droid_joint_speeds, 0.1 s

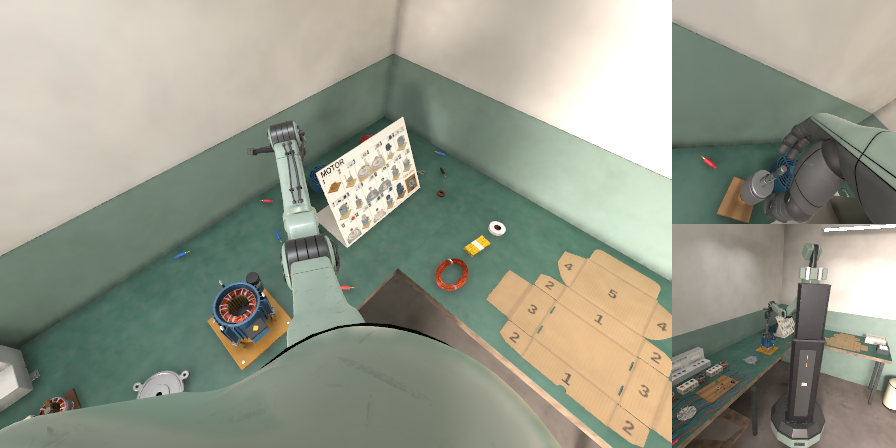R joints -32 44 59 -8 -65 12, 748 409 217, 3 1 -100, 94 35 3, 67, tips 19 13 149, 31 99 150, 9 99 150, -13 49 79. Torso joints 753. Base. Head 19 54. Camera 99 24 923, 55 19 -81, 33 -94 0

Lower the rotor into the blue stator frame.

[0.01, -0.03, -0.43, -0.01, 0.49, 0.02, 0.41, 0.000, 0.000, 0.000, 0.000, 0.000, 0.000, 0.000, 0.000, 0.000, 0.000, 0.000, 0.000, 0.001, 0.000, 0.000, 0.00, 0.00, 0.00]
